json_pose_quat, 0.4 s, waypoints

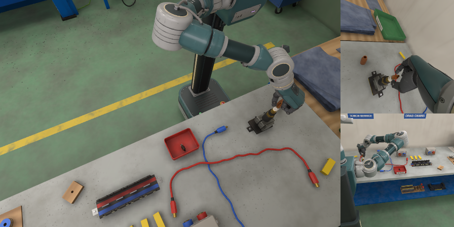R 529 -94 1003, 1 -1 -100, 76 65 0, 12, tips 16 28 124, 15 66 125, 6 44 74, -10 40 66, -21 39 59. Base. Camera 669 -594 1608, -43 16 -89, 42 91 -3
{"arm": {"position": [0.529, -0.094, 1.003], "rotation": [0.006, 0.420, 0.908, -0.005], "gripper": 0.012, "thumb": [0.016, 0.028, 0.124], "index": [0.015, 0.066, 0.125], "middle": [0.006, 0.044, 0.074], "ring": [-0.010, 0.040, 0.066], "little": [-0.021, 0.039, 0.059]}, "base": [0.000, 0.000, 0.000]}

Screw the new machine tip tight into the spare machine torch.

{"arm": {"position": [0.529, -0.095, 1.004], "rotation": [0.004, 0.421, 0.907, -0.003], "gripper": 0.006, "thumb": [0.016, 0.032, 0.124], "index": [0.015, 0.063, 0.125], "ring": [-0.010, 0.039, 0.065]}}
